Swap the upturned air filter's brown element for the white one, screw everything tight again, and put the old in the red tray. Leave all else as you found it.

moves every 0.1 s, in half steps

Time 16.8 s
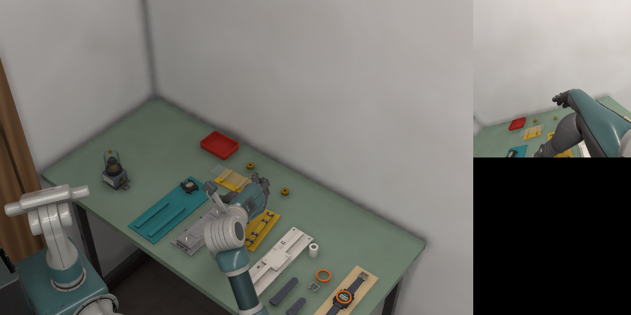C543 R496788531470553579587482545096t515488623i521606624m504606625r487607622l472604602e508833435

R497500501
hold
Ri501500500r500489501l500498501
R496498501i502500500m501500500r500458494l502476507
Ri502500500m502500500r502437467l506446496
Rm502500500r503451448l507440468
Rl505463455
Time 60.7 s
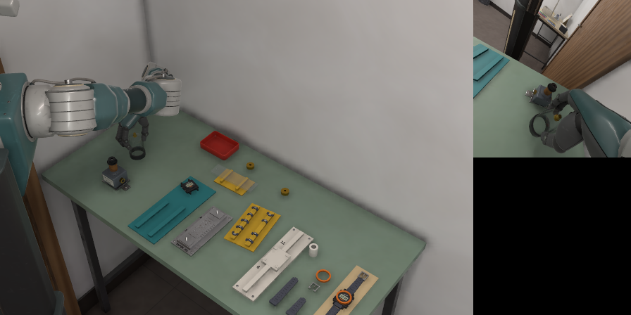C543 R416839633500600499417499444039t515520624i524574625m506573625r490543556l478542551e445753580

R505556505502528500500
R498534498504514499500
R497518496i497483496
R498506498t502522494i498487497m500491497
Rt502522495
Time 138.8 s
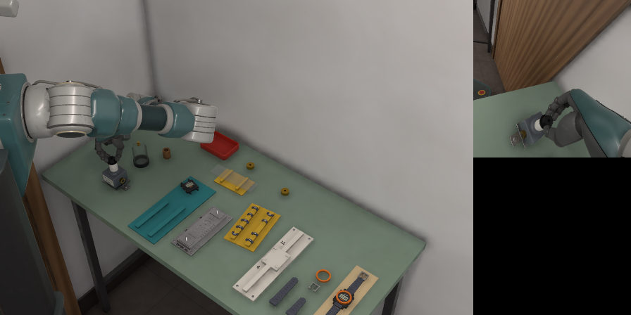C543 R399837613500600500402500519015t515532624i524561625m506562626r490542557l478542552e470754555

R499502494500578500500e522508453
R499502494500574500500e510530443
R499502494500574500500
R497502494500576498500
R497502494500586498500
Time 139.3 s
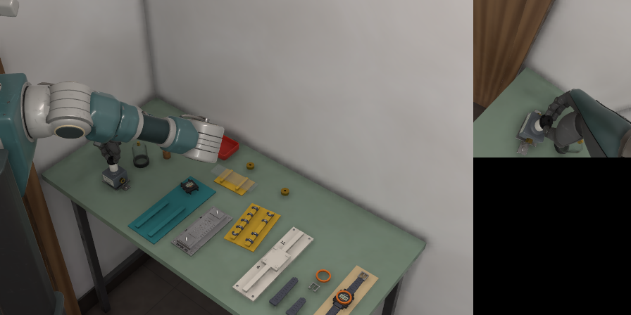C543 R399837613499600500429500570015t515531624i524561625m506561626r490543556l478542551e472761543

R497502494500594500500
R497502494500604500500
R497502494498612500500
R497502494498616500500
R497502494498618498500
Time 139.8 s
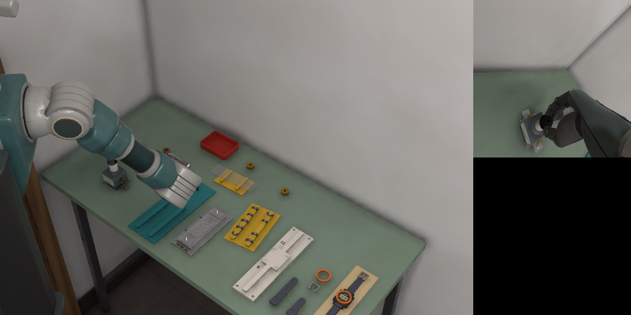C543 R400837612499600500516500599015t515531624i524560625m506561626r490543556l478542551e454783528

R495502497498618498500e365568499
R495502497498618498500
R495502497498616500500
R493502497498612500500e371524537
R493502497498594500500
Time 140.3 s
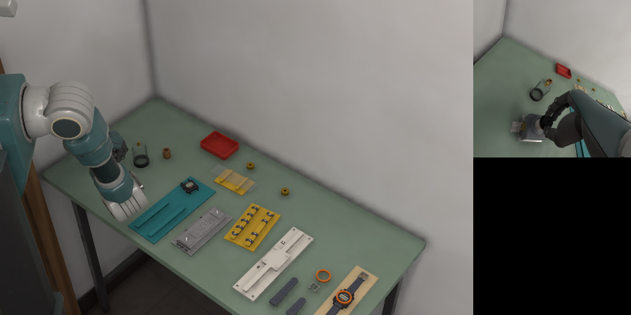C543 R399836612500600501592500540015t514531624i524560625m506561626r490543556l478542551e421795531

R494502499498570500500t503516495i499494498m499491496
R496502499498540500500t501506499i500498500m500497499
Rt501500500i500501500m500501500
Rt501499500i500502500
Rt501498500i500502500m500502500
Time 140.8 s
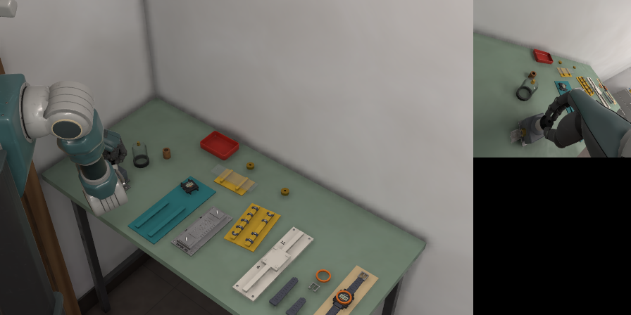C543 R399837612500600500600500508018t513528624i524561625m506562626r490543556l478542551e411795536

Rt501498500i500503500m500503500
Rt501497500i500504500m500505500
Rt501497500i500504500
Rt501497500i500503500m500502500
Rt500499500i500501500
R497498496500496500500t500499500i500502500m500503500r500498502l501499502
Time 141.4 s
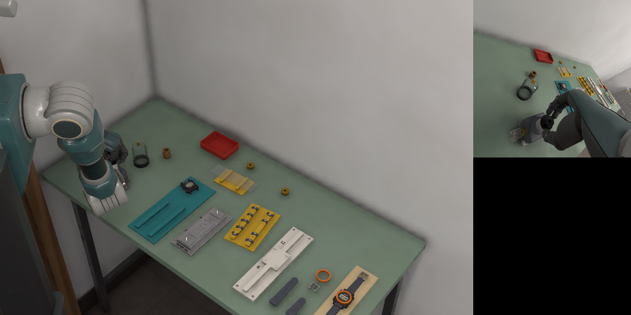C543 R399837612500600500600500509027t514525624i524566625m506567626r490543556l478542551e411795536

R498498498500476500500t501500500m500502500r500499503l501498503
R500498500502450500500t501501500r500500505l501498506
R502500500502418500500r500499506e594494468
R502500498502392500500r500499503
R502500500502378500500r500500502l500500502
